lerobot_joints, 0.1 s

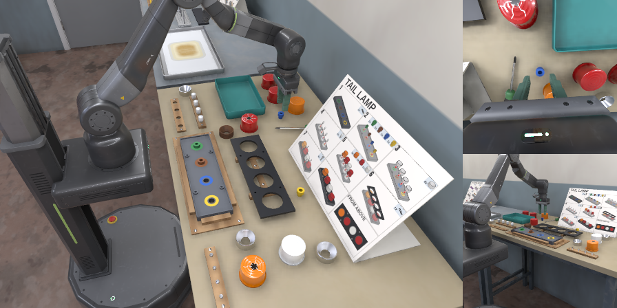R joints -9 49 65 0 66 9, 665 27 65, 0 0 -100, 1 100 0, 40. Torso joints 446. Base. Camera 236 -892 760, 18 70 -69, 97 -25 0
{"j1.pos": -8.8, "j2.pos": 49.5, "j3.pos": 65.0, "j4.pos": -0.1, "j5.pos": 65.6, "j6.pos": 9.2, "grip.pos": 37, "t1.pos": 446.1, "forward.pos": 0.0, "left.pos": 0.0, "turn_left.pos": 0.0}

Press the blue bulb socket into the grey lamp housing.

{"j1.pos": -8.9, "j2.pos": 50.3, "j3.pos": 65.7, "j4.pos": -0.1, "j5.pos": 64.2, "j6.pos": 9.3, "grip.pos": 37, "t1.pos": 446.1, "forward.pos": 0.0, "left.pos": -0.1, "turn_left.pos": 0.0}
